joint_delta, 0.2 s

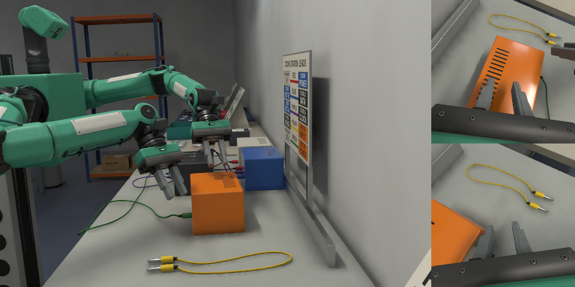R joints 69 73 -70 122 -134 95 91, 554 -461 921, 43 -45 -79, -72 -70 1, 30. L joints 99 -10 -105 60 -67 41 -11, 653 -305 957, 17 -62 -76, -96 -27 0, 30. Torso joints 554. Base. Camera 677 -1394 1210, -2 98 -18, 100 2 -4

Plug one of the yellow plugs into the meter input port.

R508449510438501619610500 L500500499501500499501500
